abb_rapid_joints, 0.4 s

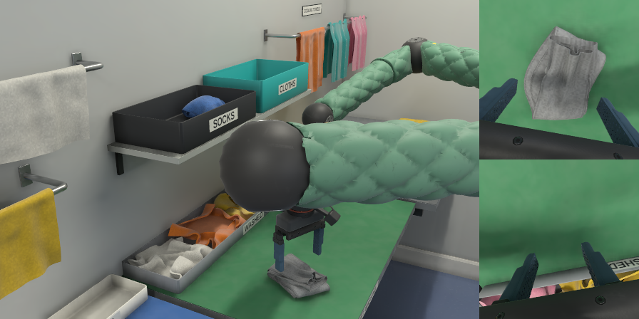R joints 94 44 -107 117 80 -74 74, 688 -145 103, 9 0 -100, 0 100 0, 60. L joints 101 50 -121 128 80 -67 54, 580 190 62, 0 0 -100, 42 91 0, 110. Torso joints 650. Base. Camera 206 1148 684, 46 -82 -34, -88 -48 -1
T_ROB_R: MoveAbsJ [94.5,44.4,-107.4,117.4,80.3,-74.3,74.4], vmax, fine, tool0;
T_ROB_R: g_MoveTo 60.1;
T_ROB_L: MoveAbsJ [100.6,49.6,-121.1,128.1,80.3,-67.4,53.7], vmax, fine, tool0;
T_ROB_L: g_MoveTo 109.7;
Set_torso [650.3];
Set_base [0.0,0.0,0.0];

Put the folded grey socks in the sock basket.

T_ROB_R: MoveAbsJ [94.4,44.4,-107.5,117.3,80.2,-74.2,74.5], vmax, fine, tool0;
T_ROB_L: MoveAbsJ [98.4,48.7,-122.5,126.9,77.6,-65.5,54.4], vmax, fine, tool0;
Set_torso [652.1];
Set_base [0.0,-0.1,0.0];
